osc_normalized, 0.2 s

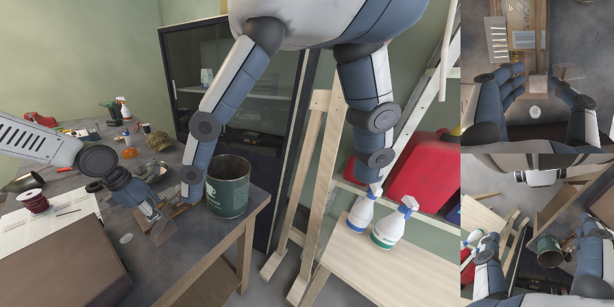R 315 -45 373, 0 0 -100, 0 100 0, 126, tips 0 -75 145, 23 74 147, 0 74 147, -23 74 147. L 548 243 58, 24 -24 -94, -76 -65 -3, 40, tips 0 30 145, 23 -28 146, 0 -28 146, -23 -28 146. Camera 205 0 446, 88 0 -47, 0 -100 0

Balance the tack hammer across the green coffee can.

[0.000, 0.000, 0.000, 0.000, 0.000, 0.000, -1.00, 0.000, 0.000, 0.000, 0.000, 0.000, 0.000, 0.000, 0.000, 0.000, 0.000, 0.000, 0.000, 0.006, -0.004, -0.034, 0.000, 0.000, 0.000, 0.34, 0.000, 0.000, 0.000, 0.000, 0.000, 0.000, 0.000, 0.000, 0.000, 0.000, 0.000, 0.000]
